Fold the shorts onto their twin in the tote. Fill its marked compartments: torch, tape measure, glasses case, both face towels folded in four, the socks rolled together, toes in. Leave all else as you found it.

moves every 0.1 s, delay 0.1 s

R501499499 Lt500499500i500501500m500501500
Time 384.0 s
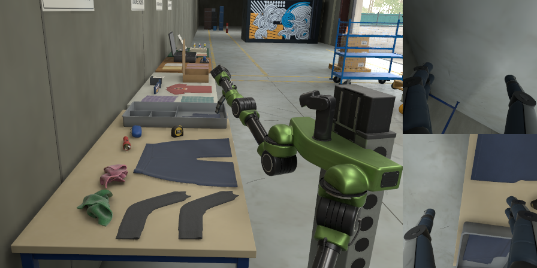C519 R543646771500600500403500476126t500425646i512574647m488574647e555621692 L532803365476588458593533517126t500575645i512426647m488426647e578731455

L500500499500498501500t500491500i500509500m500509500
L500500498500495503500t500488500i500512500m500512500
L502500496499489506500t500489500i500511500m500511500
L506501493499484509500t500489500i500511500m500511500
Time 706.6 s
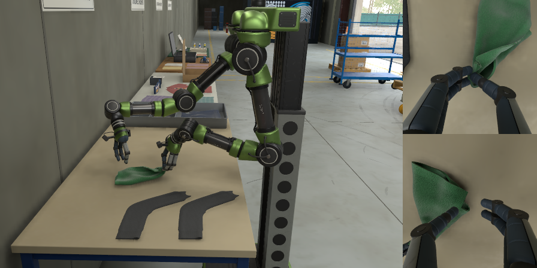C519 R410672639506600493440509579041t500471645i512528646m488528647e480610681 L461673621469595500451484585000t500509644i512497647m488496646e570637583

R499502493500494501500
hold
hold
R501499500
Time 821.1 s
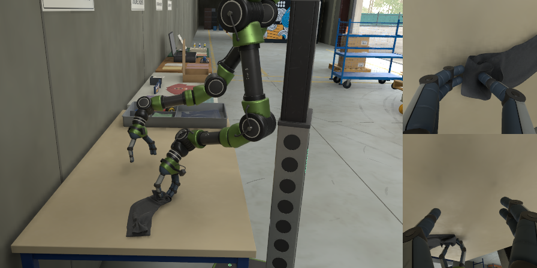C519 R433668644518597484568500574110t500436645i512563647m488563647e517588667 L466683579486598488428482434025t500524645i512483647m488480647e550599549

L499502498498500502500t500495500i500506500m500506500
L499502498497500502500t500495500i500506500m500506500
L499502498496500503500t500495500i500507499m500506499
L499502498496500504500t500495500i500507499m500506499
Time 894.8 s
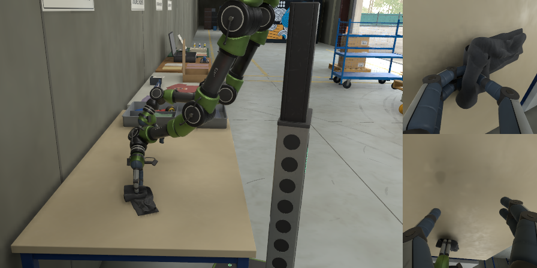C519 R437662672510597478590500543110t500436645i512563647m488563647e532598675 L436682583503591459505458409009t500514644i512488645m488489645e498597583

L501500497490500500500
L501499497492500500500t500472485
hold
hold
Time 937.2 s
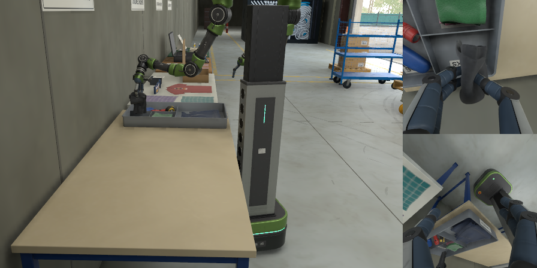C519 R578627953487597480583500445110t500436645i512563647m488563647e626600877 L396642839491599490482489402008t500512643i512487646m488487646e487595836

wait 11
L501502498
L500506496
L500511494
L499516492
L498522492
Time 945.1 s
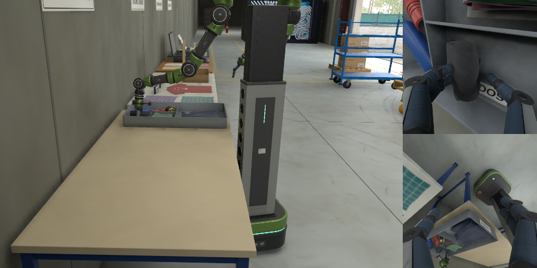C519 R578627953487597480583500445110t500436645i512563647m488563647e626600877 L395678847490589545502546411058t500538646i512463647m488463647e482593828

L501497495481499494500
L501496495483499494500
L501496495484499495500
L501497496487500495500
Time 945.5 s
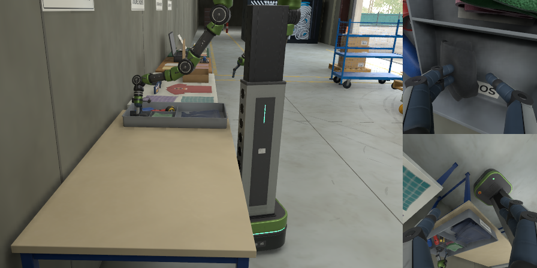C519 R578627953487597480583500445110t500436645i512563647m488563647e626600877 L395677845495597525505525403057t500538646i512463647m488464647e477590833

L501497496489500496500
L502497495492500497500i500501500
L502498495
L502498495497500500500
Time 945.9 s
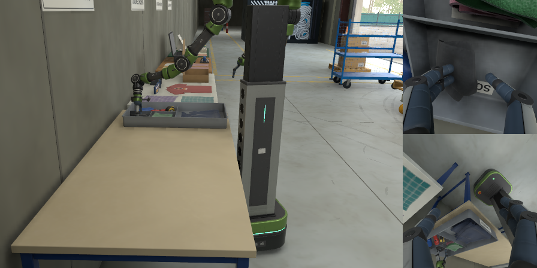C519 R578627953487597480583500445110t500436645i512563647m488563647e626600877 L395677843499599511506511401057t500538646i512463647m488464647e473586836

L502498496
L502498496i500502500
L501498497500500500500m500501500
L501498498
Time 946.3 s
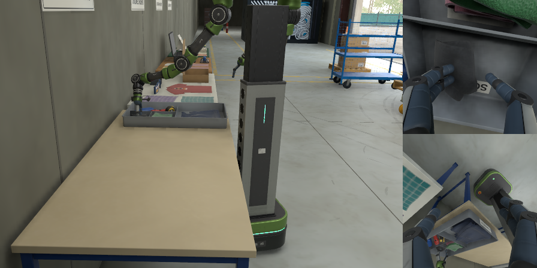C519 R578627953487597480583500445110t500436645i512563647m488563647e626600877 L396676842499600508506509401057t500538646i512464647m488464647e473586836

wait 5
Li500500501
Li500500501
Li500499500
Lm500499500
Lt500509500i500490499m500490499
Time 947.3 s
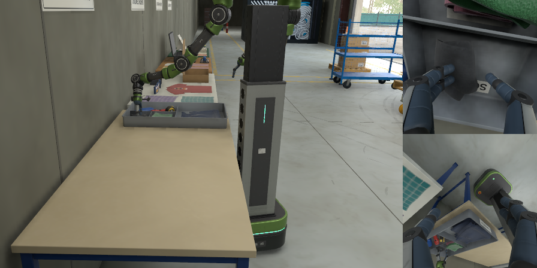C519 R578627953487597480583500445110t500436645i512563647m488563647e626600877 L395676841499600509506509401057t500538646i512464647m488464647e473586836

L501497500t500517500i500479499m500479499
L501496500t500524500i500472499m500468498
L501494500t500518500i500481500m500470497
L502492500m500488499
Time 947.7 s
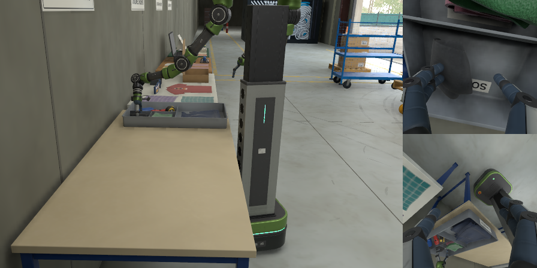C519 R578627953487597480583500445110t500436645i512563647m488563647e626600877 L395676842499600509506509401101t500558646i512441647m488439646e473586836

L502490500i500499500m500502501
L502488501m500507502
L502486501500500501500
L503481502500502502500
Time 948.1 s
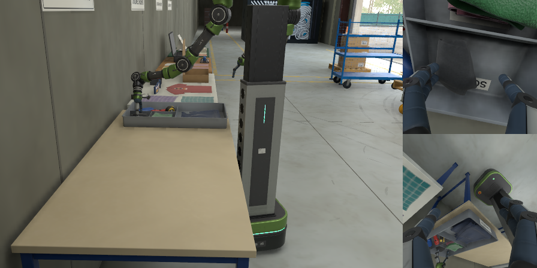C519 R578627953487597480583500445110t500436645i512563647m488563647e626600877 L396673842499600509506509401110t500563646i512437647m488435646e475587836

L507475503501503503500
L511471504501504504500
L514470504501504504500
L516468504501504505500
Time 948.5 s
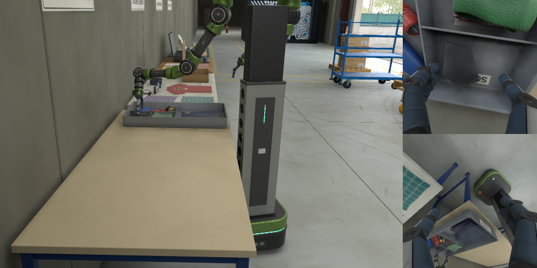C519 R578627953487597480583500445110t500436645i512563647m488563647e626600877 L397665843496599509502510400110t500563646i512437647m488436647e481591835

L518464505502505505500
L520459505504506506500
L522455505505508506500
L522457504505508506500
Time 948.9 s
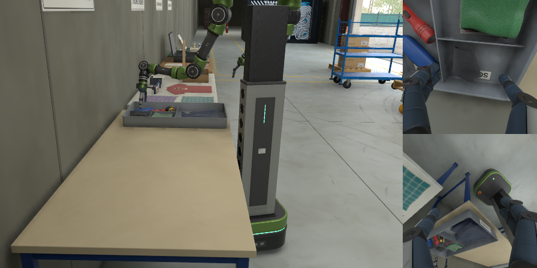C519 R578627953487597480583500445110t500436645i512563647m488563647e626600877 L403653845491599513496512401110t500563646i512437647m488436647e491597833

L521461504504507505500
L518468503503505504500
L514475502502504503500
L510484501502503502500
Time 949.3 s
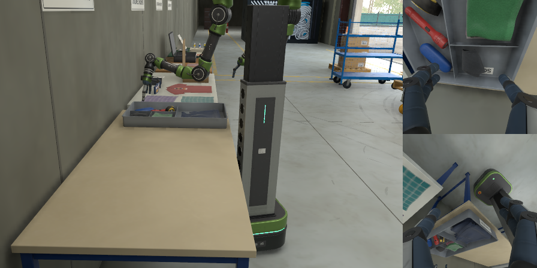C519 R578627953487597480583500445110t500436645i512563647m488563647e626600877 L409641846486597518487516402110t500563646i512437647m488436647e500601831

L505491500
hold
hold
hold
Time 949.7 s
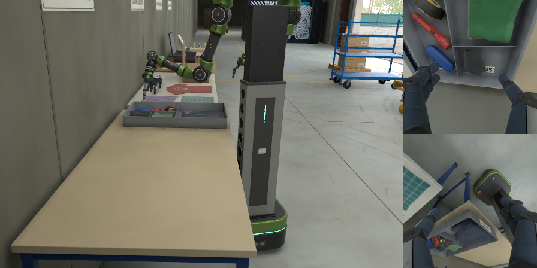C519 R578627953487597480583500445110t500436645i512563647m488563647e626600877 L411638846486597520485518403110t500563646i512437647m488436647e502601830

hold
hold
hold
hold
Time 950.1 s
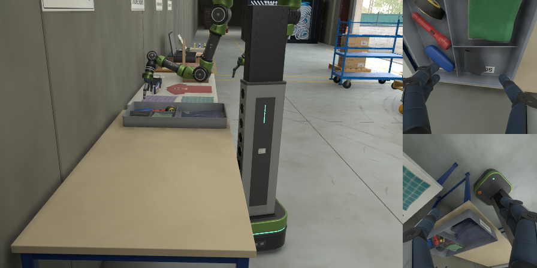C519 R578627953487597480583500445110t500436645i512563647m488563647e626600877 L411638846486597520485518403110t500563646i512437647m488436647e502601830

hold
hold
